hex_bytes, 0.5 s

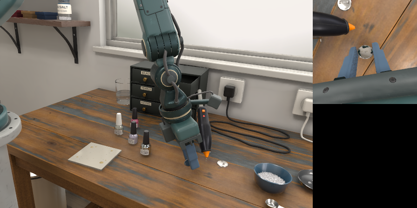R 96 326 510, 33 94 8, 24 0 -97, 28. Camera 368, 1 35 94, 100 -4 0

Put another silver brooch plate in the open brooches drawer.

9E93E044D95F816459FF0
